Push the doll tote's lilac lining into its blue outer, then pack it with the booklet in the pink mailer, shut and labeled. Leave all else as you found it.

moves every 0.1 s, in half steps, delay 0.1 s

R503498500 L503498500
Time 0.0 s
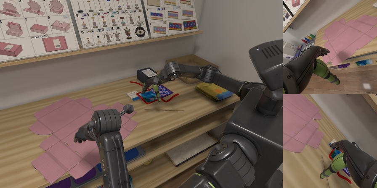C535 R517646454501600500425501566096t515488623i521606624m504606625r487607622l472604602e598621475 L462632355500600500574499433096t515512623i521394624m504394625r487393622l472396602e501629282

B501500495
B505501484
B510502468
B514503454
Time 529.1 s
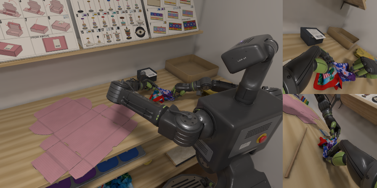C535 R559674490466593513413463532000t515542625i525550626m506551626r490537559l478542551e672649467 L529665500585553503504500400000t516459624i524449625m506451623r491463559l479462554e478609407

R509504495499500496500e505490503 L507510496501502507500
R509504495 L507512496500502506500
R506502498499500498500 L506508495
R503502497 L505504496500500503500
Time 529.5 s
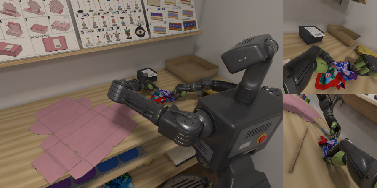C535 R561676489467594512412465533000t515542625i525550626m506551626r490537559l478542551e673647467 L531667500583556502502500400000t516459624i524449625m506451623r491463559l479462554e479608408

hold
hold
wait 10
R499492498
R497488500
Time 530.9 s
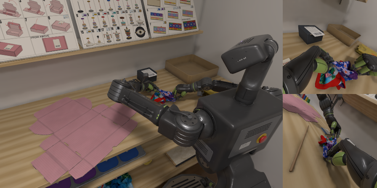C535 R561676489468594512412466533000t515542625i525550626m506551626r490537559l478542551e673647467 L531668500582557502503500400000t516459624i524449625m506451623r491463559l479462554e479608408

R491480502501500502500
R487476503503502503500
R485474504503502503500
R483474504501500504500
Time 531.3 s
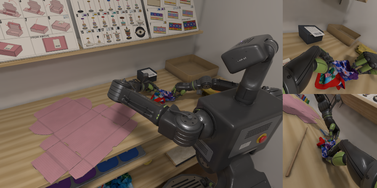C535 R559672490467593513413464533000t515542625i525550626m506551626r490537559l478542551e670647468 L531668500582557502503500400000t516459624i524449625m506451623r491463559l479462554e479608408

R478476508501500504500
R475480508501500504500
R474484509503500503500
R471488509503500503500
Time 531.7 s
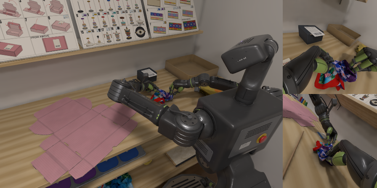C535 R554668492464592513414462533000t515542625i525550626m506551626r490537559l478542551e667647470 L531668500582557502503500400000t516459624i524449625m506451623r491463559l479462554e479608408

R470494507501500504500
R471498506501500504500
R472500508502500506500
R474500506
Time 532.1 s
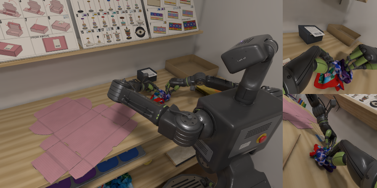C535 R548667494462591514415459532000t515542625i525550626m506551626r490537559l478542551e661648471 L531668500582557502503500400000t516459624i524449625m506451623r491463559l479462554e479608408

R480500504
R487498503501500502500
hold
hold
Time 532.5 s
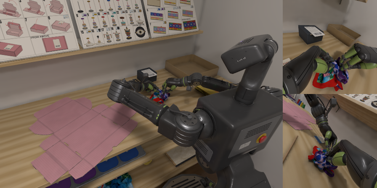C535 R543667495460590515415457532000t515542625i525550626m506551626r490537559l478542551e657649472 L531668500582557502503500400000t516459624i524449625m506451623r491463559l479462554e479608408

R500498497
hold
hold
R502498499
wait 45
R500500497499500498500
R497502497499500496500
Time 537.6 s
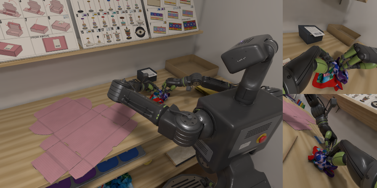C535 R543667495460590515415457532000t515542625i525550626m506551626r490537559l478542551e657649472 L531668500582557502503500400000t516459624i524449625m506451623r491463559l479462554e479608408

R495504497498500491500
R493504495495500488500
R493506495494500487500
R495508494496500485500 L500498500
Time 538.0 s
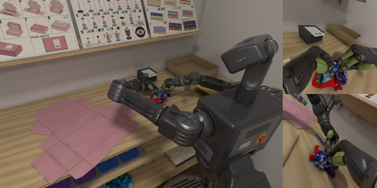C535 R541669494467594512412465533000t515542625i525550626m506551626r490537559l478542551e653647473 L531668500582557502503500400000t516459624i524449625m506451623r491463559l479462554e479608408

R496510495495500488500 L497498500
R496510498498500491500
R499510498498500494500 L497498500
R499512498498500494500
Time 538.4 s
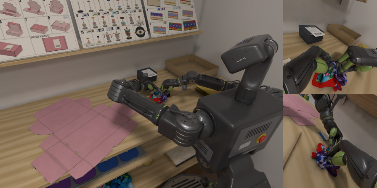C535 R541671494474596510410472533000t515542625i525550626m506551626r490537559l478542551e650646474 L530668500582557502503500400000t516459624i524449625m506451623r491463559l479462554e479608408

R499512498498502494500 L497496500
R499512498498502494500
R499510498498500494500 L497496500
R499510498498500494500 L497498500
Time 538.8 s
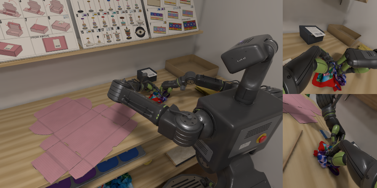C535 R540675494479597508409477534000t515542625i525550626m506551626r490537559l478542551e648646474 L529668500582557502503500400000t516459624i524449625m506451623r491463559l479462554e479608408

R500508500499500496500
R500506500 L500498500
L500496500
hold
hold
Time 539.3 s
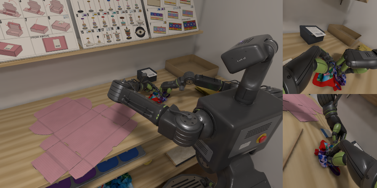C535 R540676494480598507409479535000t515542625i525550626m506551626r490537559l478542551e647646475 L529668500582557502503500400000t516459624i524449625m506451623r491463559l479462554e479609408

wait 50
R502500496499500496500t502519491i497495497m500503498r500502505l501498506
R502500496497500490500t500483499i498518498m500517499
R502498496494500487500t500479498i499521497m499518498
R500496497494500484500t500476499i498521497m499517499
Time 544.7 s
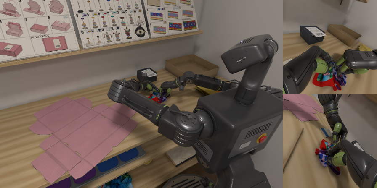C535 R541676494485599506408484535005t515538623i523559625m506558624r490539564l479540556e645645475 L528668501582557503503500400000t515459624i524449625m506451623r491463559l479462554e479608408

R500494497494500484500t500492501i500509500m499514500r500501501l500500502
R499494498493500485500t500504501i500504502m500508501r500501502l500499503
R499496498495500488500t502522497i500493501m500495500r500501500l500500501
Rt504535487i499484497m500487496r500500497l500500498
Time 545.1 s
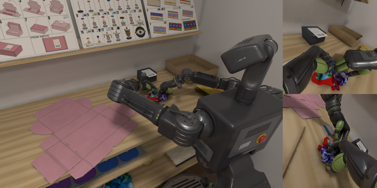C535 R542675493494600502407494536031t515524624i523574624m506566623r490540565l479539558e642642477 L527668501582558503504500400000t515459623i524448626m506451623r491463559l479462554e479608408

R502500499t505538481i499479494m500483493
R503502497499498498500t502521489i499487496m500490496r500500497l501500498
R503502497500498503500t500507498i500494499m500495499r500500497l501501498 L506494498
R503502497501500507500t499501501i500497500m500497501l501501498
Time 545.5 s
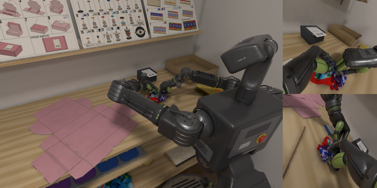C535 R542675493496600502407496535000t518550617i523562623m506556621r490540562l479539556e641641477 L529668501582557502503500400000t515459624i524449625m506451623r491463559l479462554e479609408

R505504496502500509500t498496503i500499500m500499501r500500497l500500498
R503502497503500510500t498494503i500499500m500500501l500500498 L502494499
R503500497505500512500t497493504i500500501m500501501r500501497l500500498
R503500497505500512500t497493503i500502501l500501498
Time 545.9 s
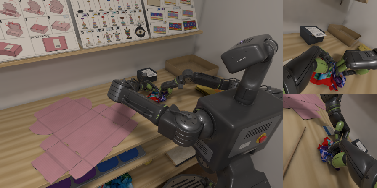C535 R542676493488599504407487535000t518546620i523562624m506555623r490540559l479540553e646645475 L529667501582557502503500400000t516459624i524449625m506451623r491463559l479462554e479608408

R502500499504500507500t498495502i500502501m500501501r500502500l500501499 L500498500
R502500499501500504500t499496501m500501501l500500501
Rt500497501m500501501r499501503l500499503
R502498499501500502500t500497501m500501501r499500503 L500498497
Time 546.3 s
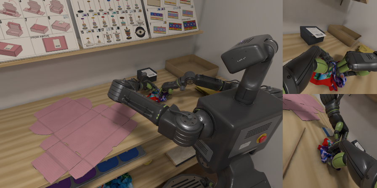C535 R542676493483598506408482535006t515539623i523564625m506557624r490542558l478541553e648646475 L529667501582557502503500400000t516459624i524449625m506451623r491463559l479462554e479608409

R502498499r500499503l501499503
Ri500501501r500499503
Rm500501500l500500502
Rr500500502
Rl500500501
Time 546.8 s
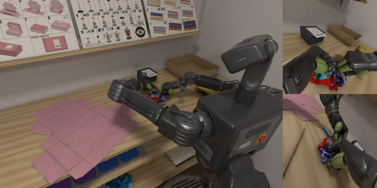C535 R542676493483598507408481535009t515537624i523565626m506558625r490541563l478540557e648646474 L529667501582557502503500400000t516459624i524449625m506451623r491463559l479462554e479608408

hold
Rt500499501r500500501l501500501
Rt499493501i498498500m498503501
hold
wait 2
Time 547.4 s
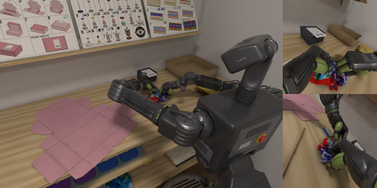C535 R542676493483598507408481535015t514531625i521563626m504560625r490541564l479540558e648646475 L528667501582557502503500400000t516459624i524449625m506451623r491463559l479462554e479608408

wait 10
R500500497501500502500 L500498500
R500500497501500504500 L497496500
R500500497502500506500 L497496500
R500498497502500506500 L494494500
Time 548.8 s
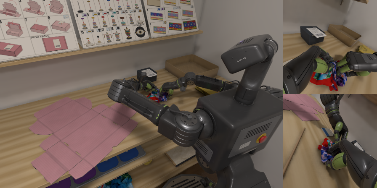C535 R542676493481598507408480534016t514530625i521563626m504560625r490541564l479540558e648647474 L528667501582557502502500400000t516459624i524449625m506451623r491463559l479462554e479608409

R500498497502500506500e507500499 L496494501
R499500498502500506500 L494494502
R499500498502500506500 L496496501
L496496501
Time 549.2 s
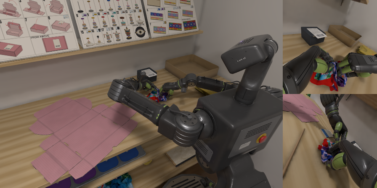C535 R542677492477597509409475534016t514530625i521563626m504560625r490541564l479540558e650647474 L527667501582557502503500400000t516459624i524449625m506451623r491463559l479462554e479608409

R500498497
R500498497501500502500
hold
hold
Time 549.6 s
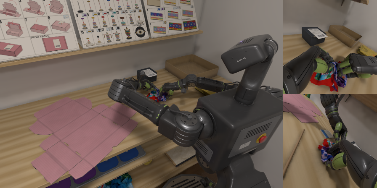C535 R541677492475596510410473534017t514530625i521563626m504561625r490541564l479540558e651648473 L526667502582557502503500400000t516459623i524449625m506451623r491463559l479462554e479608409

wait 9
R502500499499500498500
R502500499498500494500 L499496498
R499500498497500490500
R499500498495500488500 L497496500
